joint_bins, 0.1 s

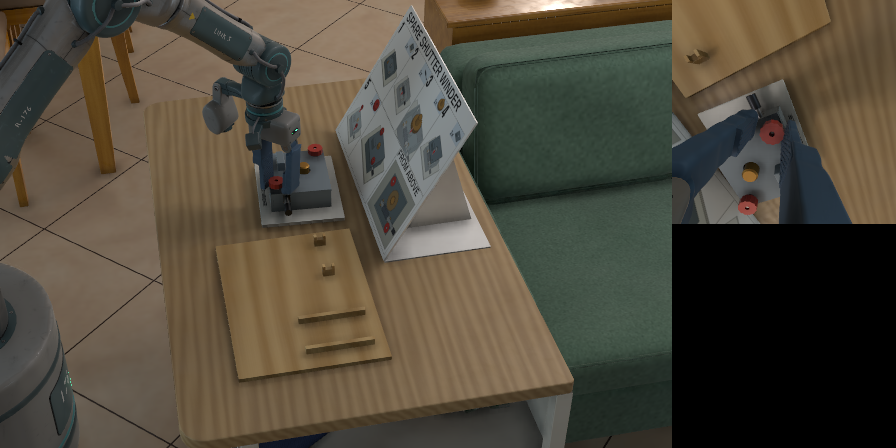R joints -37 46 88 0 46 -14, 525 377 64, 0 0 -100, -78 62 0, 34. Torso joints 244. Base. Camera 442 -1268 1239, 10 78 -61, 99 -13 -2

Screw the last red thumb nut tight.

128 127 130 127 127 83 95 128 128 128 128
